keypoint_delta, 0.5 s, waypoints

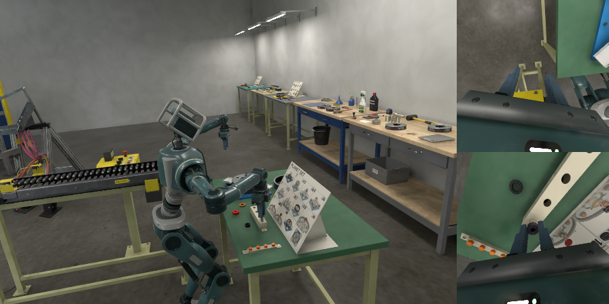R 107 743 1351, 1 100 0, 52 0 85, 21. L -65 618 2155, 0 100 0, -19 0 -98, 50. Base. Camera 819, -2 29 96, 100 8 0

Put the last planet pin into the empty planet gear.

R482427591509501518488501482 L500500500 B500500500
